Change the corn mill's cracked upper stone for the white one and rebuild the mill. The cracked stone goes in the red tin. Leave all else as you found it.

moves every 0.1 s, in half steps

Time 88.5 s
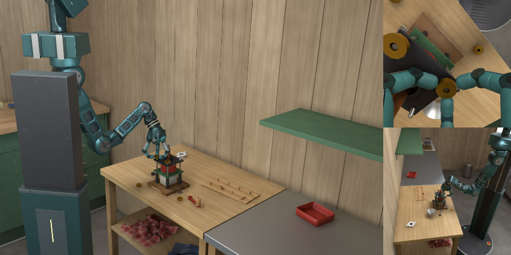C519 R462687689500600500414500551027t500477636i519511636m481511636e402659660

Rt500503500i496498500m504498500
Rt500504500i496498500m504498500
Rt500501499i497499499m503498499
Rt500507495i489494492m511494492
Rt500513490i482489484m519489484
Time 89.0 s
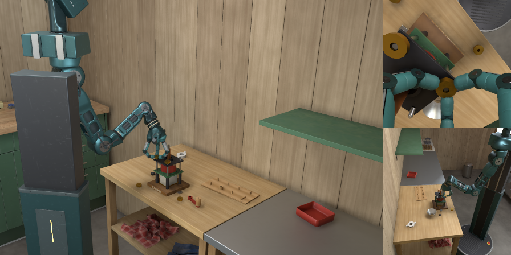C519 R462687689500600500414500551023t500479637i517510637m483510637e402659660

Rt500516489i479488482m521488481
hold
R500496500t500514490m519489485
R500492500
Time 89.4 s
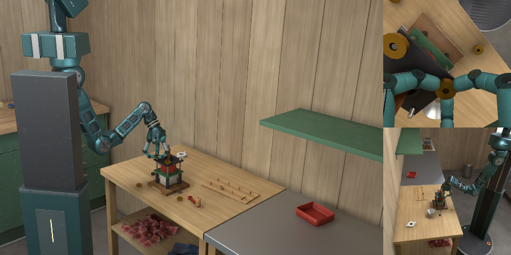C519 R462687689500600500414500551020t500480635i516509635m485509634e402659660

R500486500m519489486
R500480500
R500478500
R491480502
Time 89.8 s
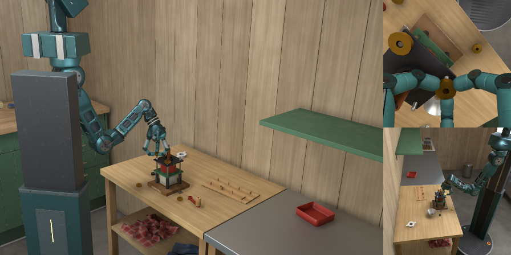C519 R463684690500600500414500551020t500481635i516509635m485509634e403658661

R475486508500496500500
R455496518500490500500
R435510529500486500500
R429528535500480500500
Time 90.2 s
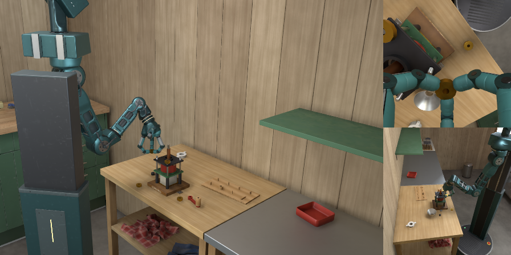C519 R454683693501600500411501546020t500481635i516509635m485509634e399660661

R436548536500476500500
R451568535501474502500
R464588529501470502500
R476602521501468502500
